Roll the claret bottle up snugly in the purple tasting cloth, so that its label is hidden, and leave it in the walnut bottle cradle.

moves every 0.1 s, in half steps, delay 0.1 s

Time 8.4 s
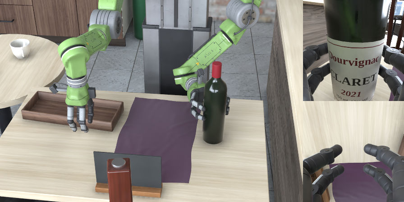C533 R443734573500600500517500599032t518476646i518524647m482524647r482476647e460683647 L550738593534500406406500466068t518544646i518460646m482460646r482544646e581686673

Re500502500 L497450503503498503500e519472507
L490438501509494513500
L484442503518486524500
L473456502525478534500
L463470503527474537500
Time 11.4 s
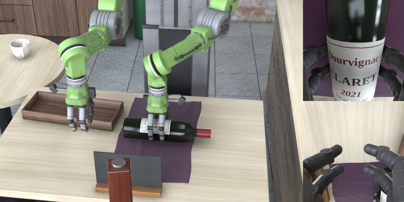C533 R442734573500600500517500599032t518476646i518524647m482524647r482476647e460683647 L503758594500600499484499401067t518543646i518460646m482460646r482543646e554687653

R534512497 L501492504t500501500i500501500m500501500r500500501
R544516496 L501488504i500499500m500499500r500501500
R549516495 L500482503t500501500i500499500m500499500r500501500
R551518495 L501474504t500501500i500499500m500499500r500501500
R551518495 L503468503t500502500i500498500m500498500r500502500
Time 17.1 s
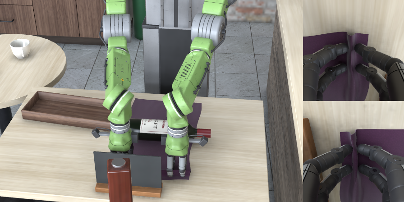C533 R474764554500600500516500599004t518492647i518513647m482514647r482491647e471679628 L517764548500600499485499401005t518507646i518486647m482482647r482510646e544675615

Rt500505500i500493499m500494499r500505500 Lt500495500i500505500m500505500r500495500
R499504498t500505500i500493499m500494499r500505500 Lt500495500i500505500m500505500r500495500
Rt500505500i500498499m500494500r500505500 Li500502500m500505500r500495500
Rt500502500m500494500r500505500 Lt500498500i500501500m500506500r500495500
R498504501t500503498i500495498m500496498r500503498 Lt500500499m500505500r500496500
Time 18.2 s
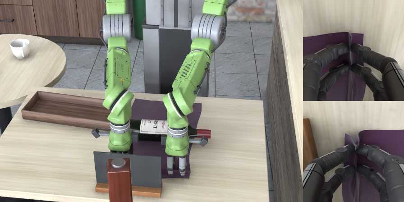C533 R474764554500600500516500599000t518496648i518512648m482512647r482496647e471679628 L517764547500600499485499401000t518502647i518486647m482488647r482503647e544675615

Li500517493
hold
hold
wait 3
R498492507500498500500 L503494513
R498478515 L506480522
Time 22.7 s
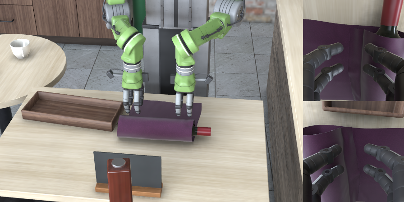C533 R482743615500600499515500599032t518476647i518524647m482524646r482476646e467693689 L526743608500600500485500401031t519524646i518476646m482476647r482524646e569683672

R497466466 L494468468
R495484443 L487482445
R495496425 L481496426
R494500417 L477500419
R496502426 L481502429
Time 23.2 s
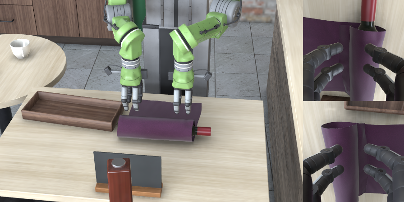C533 R481739602500600500515500599031t518476647i518524647m482524646r482476646e470691674 L523739596501600500485501401031t519524646i518476646m482476647r482524646e561683660

R497500444 L484502448498500501500
R499498472 L492500473
hold
hold
hold
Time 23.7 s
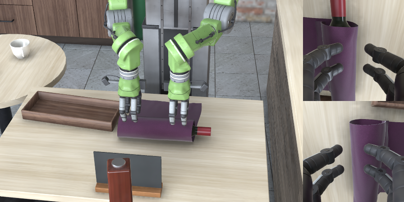C533 R481739592500600500515500599031t518476647i518524647m482524646r482476646e470690667 L520739586500600500485500401031t519524646i518476646m482476647r482524646e558682654

R503516516500498500500 L502514517
R504530526500496500500 L504530529500498500500
R504536526 L505536527500496500500
R503530519 L503530519
R502520520 L502520520
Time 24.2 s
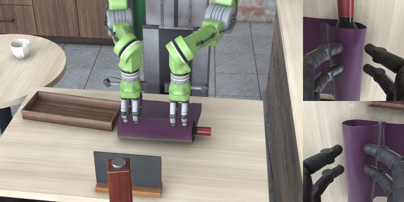C533 R481745596500600500513500599031t518476647i518524647m482524646r482476646e470692672 L521745591500600500486500401031t519524646i518476646m482476647r482524646e560685658

R504510529 L504510529m500501500
R506510540 L506510540
R505510546i500501501 L507510547m500499501
R505504549i500501501 L508502549
R507496547 L508498549
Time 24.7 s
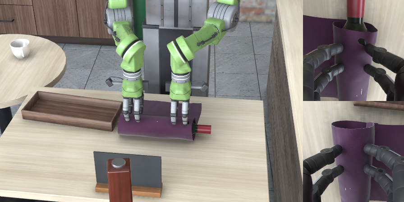C533 R483747605500600499513501599033t518476647i518524647m482524646r482476646e469693681 L522747600500600499486499401031t519524646i518476646m482476647r482526646e565685665

R504496541e496502522 L506498540r500497501e517490525
R504494531 L504496531
R504486529 L504486529
R505478530 L505478533
R507480547 L507480547
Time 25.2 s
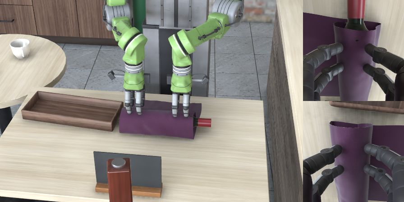C533 R484745613500600500513500599032t518476647i518524647m482524646r482476646e467693688 L523745608500600500486500401031t519524646i518476646m482476647r482524647e569683671

R510492569500502500500 L510492566500502500500
R513512584 L518510578r500501500
R514528592 L524528585500502500500
R514542589e476492545 L530544583e558514548
R513550582e455486558 L531552571e557516541
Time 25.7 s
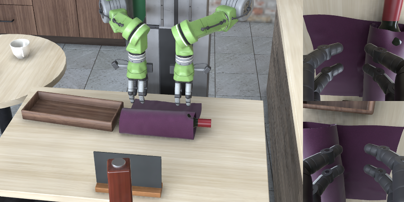C533 R487747632500600500514501599032t518476647i518524647m482524646r482476646e459691705 L528747626500600499485499401031t519524646i518476646m482476647r482524647e582683684

R511556567 L526556557
R508554552 L518554542
R505550533 L509550529
R503544519 L505542517
R502534509 L502532509
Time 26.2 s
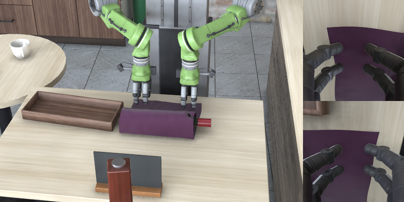C533 R489760646500600500514500599032t518476647i518524647m482524646r482476646e451690713 L533761639500600500485500401031t519524646i518476646m482476647r482524647e590685687

R501524504 L500524503
R498514501 L500514503
L501510502
Rm500500501 L501510502502500499500i500499501
hold
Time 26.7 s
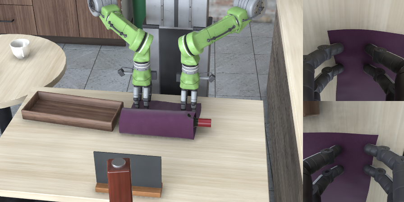C533 R489764647500600500514500599031t518476647i518523646m482524646r482476646e451690713 L532764639499600499485499401030t519524646i518477646m482477646r482524646e590685687

Rr500500501
Rt500503500i500498501m500498501r500502501 Lt500498500i500501501m500501501r500497500
R499506498t500505500i500496500m500496500r500504500 L503506500t500496500i500504500m500504500r500495500
R499504498t500505500r500505500 Lt500496500
Rt500505500i500496500m500496500r500505500 L502504499t500496500i500504500m500504500r500496500
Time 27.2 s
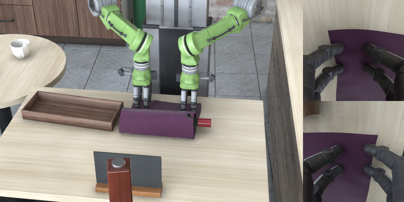C533 R489764647500600500514500599024t518480647i518521646m482521646r482478647e451690713 L532764639500600500485500401025t519521646i518480646m482480646r482521646e590685687

Rt500505500i500496500m500496500r500505500 Lt500496501i500503501m500504501r500496501
Rt500505500r500505500 Lt500496501i500503501r500496501
Rt500505500i500496501m500496501r500505500 Lt500495500i500504500m500504500r500496500
Rt500505500i500496501m500496501r500505500 Lt500494500i500505500m500505500r500494500
Rt500505500i500496500m500496500r500505500 Lt500494500i500505500m500505500
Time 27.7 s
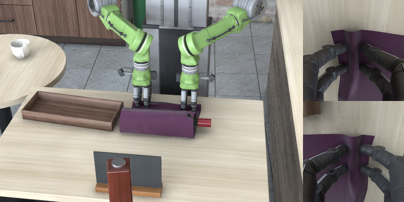C533 R489764647500600500514500599014t518487647i518516646m482517646r482485647e451690713 L532764639500600500485500401015t519515647i518484646m482484646r482517647e590685687

Rt500505500i500495500m500495500r500505500 Lt500495500i500504500m500504500r500495500
Rt500505500i500495500m500495500r500505500 Lt500495500i500505500m500504500r500495500
Rt500505500r500505500 Lt500495500i500505500m500504500r500495500
Rt500505500i500496500m500496500r500505500 Lt500495500m500504500r500495500
Rt500505500i500495500m500495500r500505500 Lt500495500i500505500m500504500r500495500
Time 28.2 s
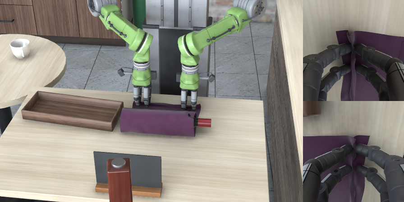C533 R489764647500600499514501599001t518494647i518510646m482510646r482491647e451690713 L532764639500600500485500401000t519507647i518490647m482491646r482509647e590685687

Rt500506500r500506500 Lt500497500m500505500r500495500
Rt500501500i500494500m500495500r500506500 Lt500499500i500501500m500505500r500494500
Rt500501499i500499499m500494500r500507499 Lt500499499m500506499r500493499
Rm500493499r500504498 L501506502t500496498i500504498m500504498r500496498
R498506501t500506498i500494498m500495498r500507497 Lt500492497i500510496m500509496r500490495
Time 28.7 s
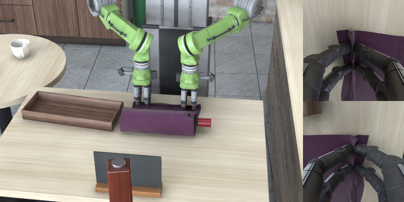C533 R489763647500600499514501599000t518494648i518510648m482509648r482493648e451690713 L532763639500600499485499401000t518506648i518490648m482492648r482507648e590685687

Rt500510496i500488496m500489495r500513494 L501504502t500488495i500516493m500515493r500485492
R498504501t500513494i500482493m500484492r500519491 Lt500487494i500518492m500517492r500482491
Rt500514493i500481491m500482491r500520490
L503504500m500517492
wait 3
R500504500
hold
R499498496501502502500 L502498496
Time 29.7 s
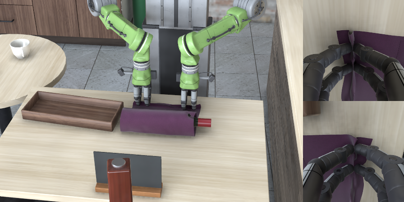C533 R489763647500600499514500599000t518495648i518510647m482508647r482493648e451690713 L532763639500600500485500401000t518505647i518490647m482492647r482507647e590685687

R497486487 L499488487
R496468474501502502500 L497472476
R495452464 L497456466
R496442453 L497448457
R492438443 L495444449
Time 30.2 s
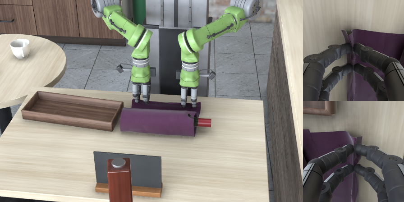C533 R488753638500600500516500599000t518495648i518510647m482508647r482493648e456691709 L532754631500600500485500401000t518505647i518490647m482492647r482507647e585685687

R492440433 L493444440
R491450423 L492448433
R490462416 L491458429
R490476416 L492470430
R491488423 L492480433
